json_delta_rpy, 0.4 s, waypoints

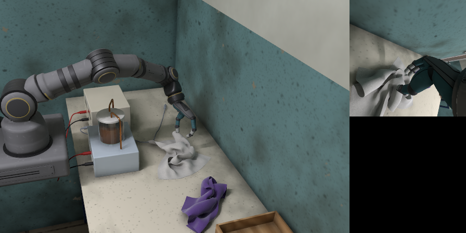R 599 34 84, -23 -18 -96, 65 -76 -1, 37, tips 13 15 104, 18 64 105, 3 64 105. Base. Camera 178 -1083 836, 28 82 -50, 95 -30 4

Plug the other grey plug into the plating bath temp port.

{"arm": {"position": {"x": -12.8, "y": 9.3, "z": 0.0}, "rotation": {"roll": 1.2, "pitch": -1.6, "yaw": -8.1}, "grip": 0.31, "thumb": {"thumb_x": 0.0, "thumb_y": 9.0, "thumb_z": -0.5}, "index": {"index_x": 0.0, "index_y": -6.7, "index_z": -0.5}, "middle": {"middle_x": 0.0, "middle_y": -4.0, "middle_z": 0.0}}, "base": {"forward": 0.4, "left": 0.0, "turn_left": 0.0}}
